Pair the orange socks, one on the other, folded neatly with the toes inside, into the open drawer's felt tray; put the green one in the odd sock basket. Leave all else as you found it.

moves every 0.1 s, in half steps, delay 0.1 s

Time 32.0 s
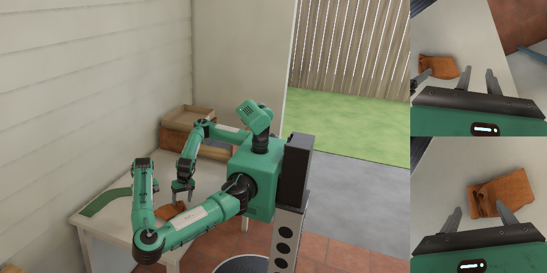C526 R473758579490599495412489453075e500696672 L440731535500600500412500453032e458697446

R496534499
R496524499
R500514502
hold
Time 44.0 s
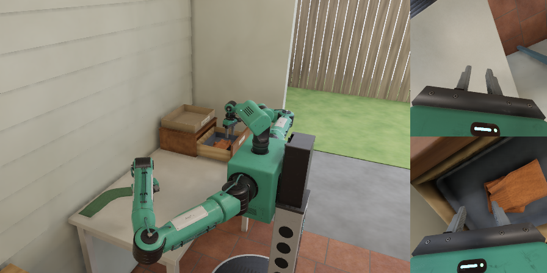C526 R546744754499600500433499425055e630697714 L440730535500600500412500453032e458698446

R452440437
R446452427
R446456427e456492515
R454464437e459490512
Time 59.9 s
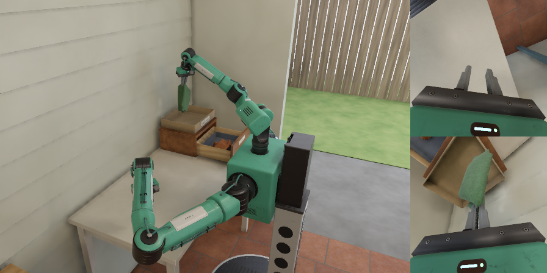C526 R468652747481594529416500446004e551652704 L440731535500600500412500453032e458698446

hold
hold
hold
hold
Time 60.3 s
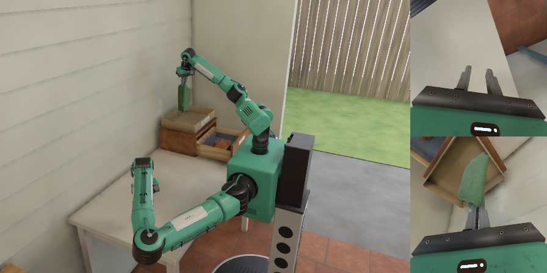C526 R468652747481594529416500446004e551652704 L440731535500600500412500453032e458698446

hold
hold
R500526502
R496558507
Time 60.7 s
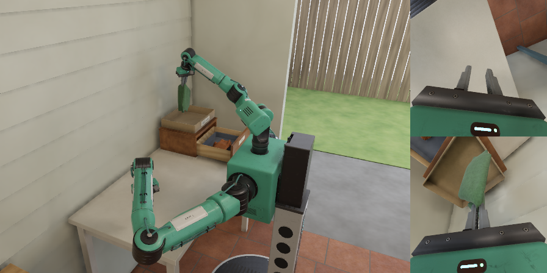C526 R468652747481594529416500446004e551652704 L440731535500600500412500453032e458698446

R494586517
R496598522
R502602529498500500500
R510598539
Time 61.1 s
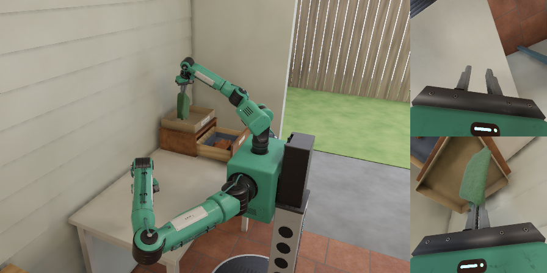C526 R466670750482594529416500446004e556661711 L439731535500600500412500453032e458698446

R522590552
R530582561
R535576568
R538574571
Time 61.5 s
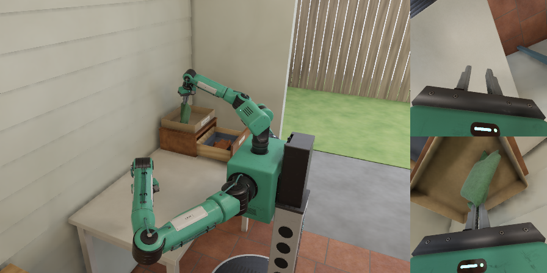C526 R470690761482594528416500446004e562672716 L440731535500600500412500453032e458698446

R538572571
R537570569
R531560557
R525548546
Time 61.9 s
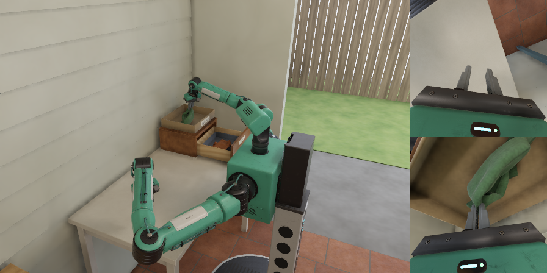C526 R477707777482594528416500446004e567680720 L440730535500600500412500453032e458698446

R519536535
R516524524
R510512512
hold
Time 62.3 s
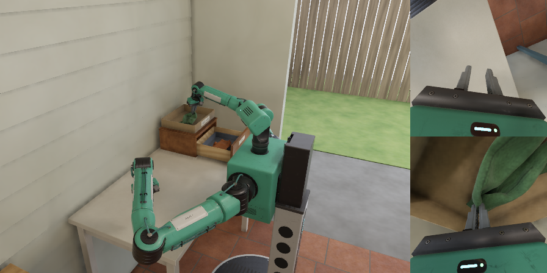C526 R481716786482594528416500446004e568683721 L440731535500600500412500453032e458698446

hold
hold
hold
hold
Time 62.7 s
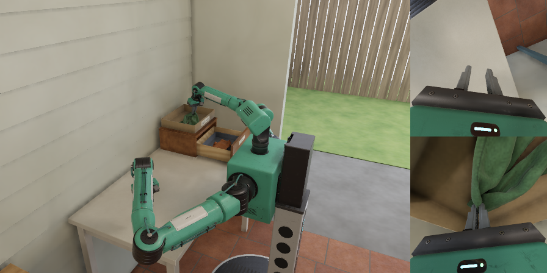C526 R482716787482594528416500446004e568684721 L440731535500600500412500453032e458698446

R501496496
hold
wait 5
R502494498500500500540
R502492498500500500540
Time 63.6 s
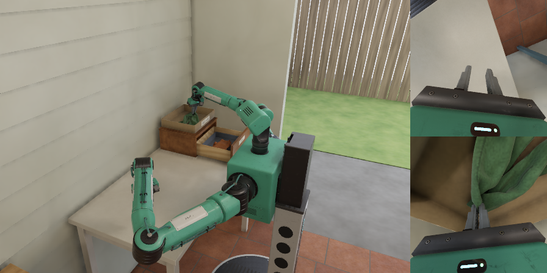C526 R482716786482594528416500446004e568684721 L440731535500600500412500453032e458698446

R500488498500500500540
R502480498502500500539
R507462497e495478497
R512440492500500500500
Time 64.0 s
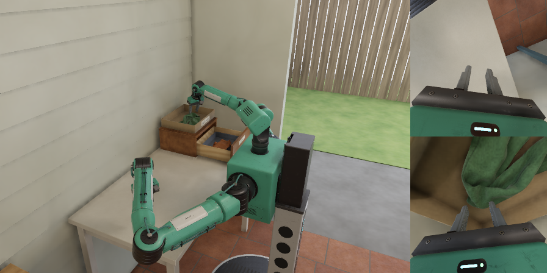C526 R482713786482594529416500446056e568683720 L439731535500600500412500453032e458698446

R522418480500498500500
R535408468500494500500
R549414453498490500500
R559426441496486497500
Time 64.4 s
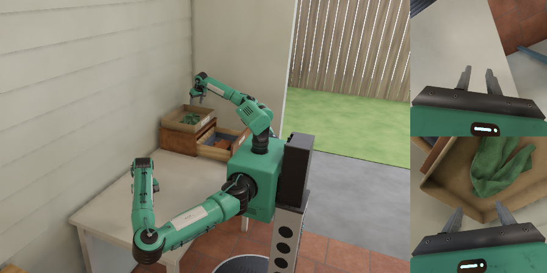C526 R487695781481594528418500443070e572676720 L440731535500600500412500453032e458697446

R564434436498484498500
R565436434498482498500
R563436433496482497500
R561438433496482499500
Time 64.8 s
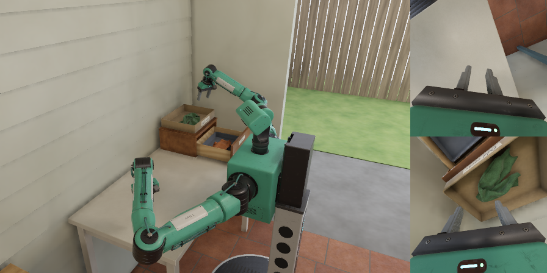C526 R501681768479595525425501434070e586674721 L440730535500600500412500453032e458697446

R553446442496486499500
R542458456498490498500
R524476474498494498500
hold
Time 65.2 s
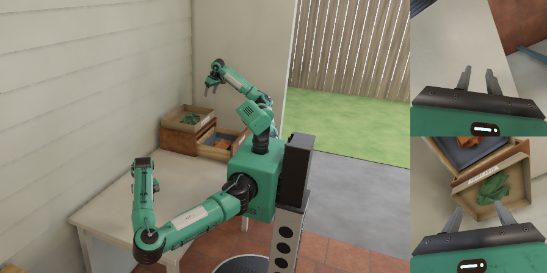C526 R511671757477595522432500427070e594674721 L440730535500600500412500453032e458697446

hold
hold
hold
hold
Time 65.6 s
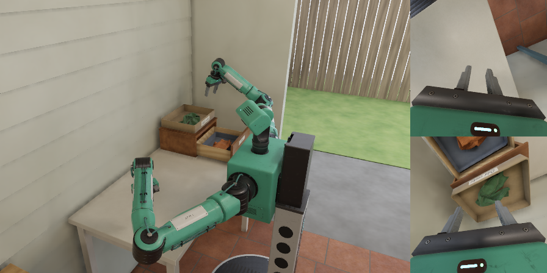C526 R512671757478595521432500427070e595674721 L440731535500600500412500453032e458697446

hold
hold
hold
hold
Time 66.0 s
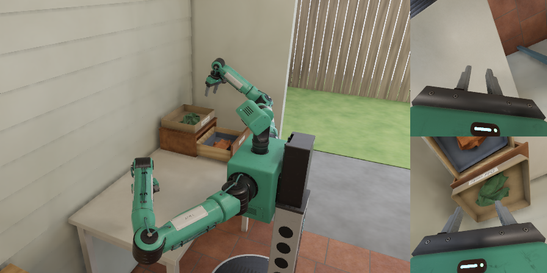C526 R512671757478595521432500427070e595674720 L440731535500600500412500453032e458697446

hold
hold
hold
hold
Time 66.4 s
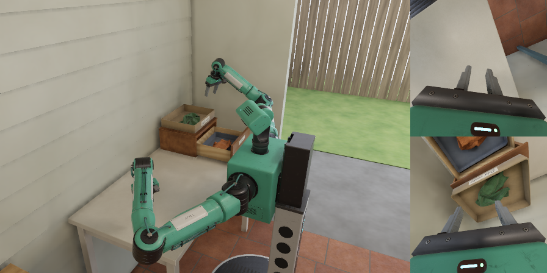C526 R512671757478595521432500427070e595674721 L440731535500600500412500453032e458697446

done
